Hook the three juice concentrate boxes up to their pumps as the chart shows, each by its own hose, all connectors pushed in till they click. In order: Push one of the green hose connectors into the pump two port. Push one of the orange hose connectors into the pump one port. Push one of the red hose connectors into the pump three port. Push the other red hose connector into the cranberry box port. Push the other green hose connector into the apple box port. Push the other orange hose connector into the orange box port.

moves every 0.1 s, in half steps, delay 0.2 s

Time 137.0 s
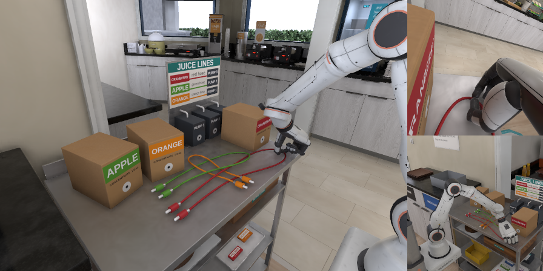C526 R592632466493598520595500532000t525555655i527577658m509562605r486557594l470556584e595505363

R458484482500502500500m500499495
R449486477500504500500t500506497i501492496m500500495r500500496l501501496
R439492474500504500500i500493496m500500495r500500496l501501496
R435496472500504500500t500506497i500492496m500500495r500500496
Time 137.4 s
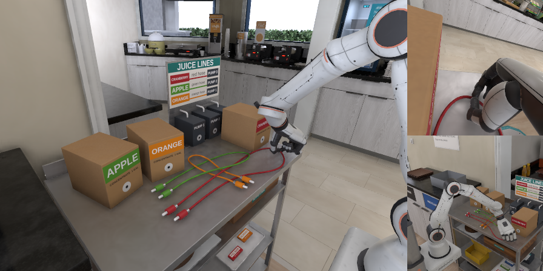C526 R585630464494598520595500530000t525556655i528576658m509561601r486557590l470556581e593504361

R431500470498504501500t500507496i501491495m500500496r500501496l500501497
R431500470498504501500t501508496i502490495m500500496r500501496l500501497
R434500471498506501500t501509495i502489494m500500496r499501496l500501497
R435500472t501510495m500500496r499501496l500501497
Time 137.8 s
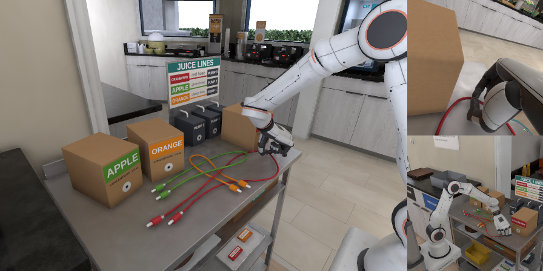C526 R571629458495598521596499527000t525556655i526576658m509561596r486558586l470557577e588505360

R442504475500504503500t501511495i502489493m500501497r499501497l500501497
R453510479m500501497r500502497l500501498
R461512483498502501500m500502498
R469510486498502501500r500502499
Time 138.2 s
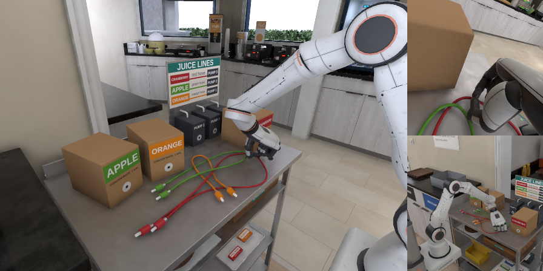C526 R557630452495598521597500523000t525556655i526576658m509562591r486559581l469559573e581507360

R484506492t501507496i502491495r499502499
Rt500505498i501494497m500501499
R502498499
hold
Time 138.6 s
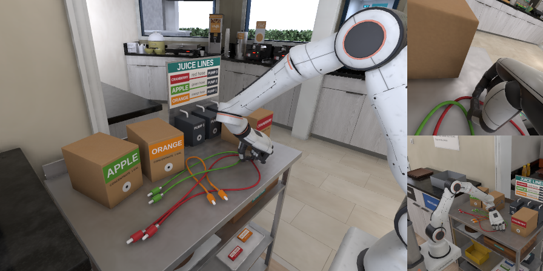C526 R552632450496598521598500522000t525556655i526576658m509564589r486561580l469559572e578509361

hold
hold
hold
hold
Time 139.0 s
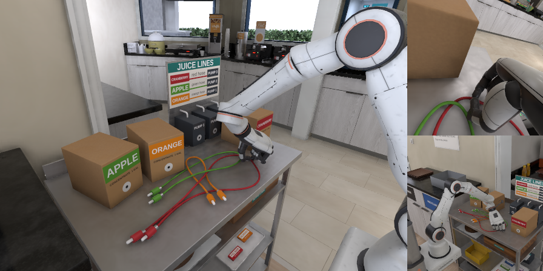C526 R552632450495598521598500522000t524556655i526576658m509564588r485561579l469559572e578509360

hold
hold
hold
hold
